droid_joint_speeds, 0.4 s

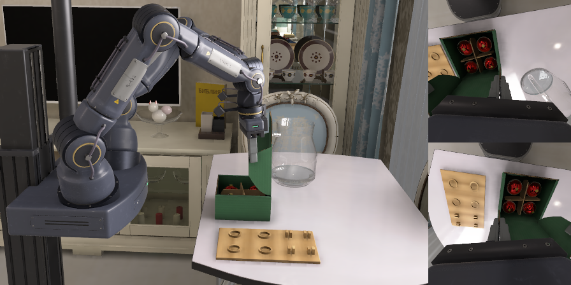R joints -32 42 -5 87 -19 58 26, 494 -8 946, 9 1 -100, -20 98 0, 2. L joints 24 39 51 96 -54 71 31, 496 165 946, 8 -1 -100, 23 97 1, 2. Torso joints 486. Base. Camera 451 -1414 1413, -5 96 -29, 100 5 1

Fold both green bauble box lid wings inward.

[-0.45, -0.09, -0.33, 0.45, -0.21, -0.55, 0.93, 1.00, -0.03, -0.26, -0.11, 0.53, -0.30, -0.55, 0.96, 1.00, 0.000, 0.000, 0.000, 0.000]
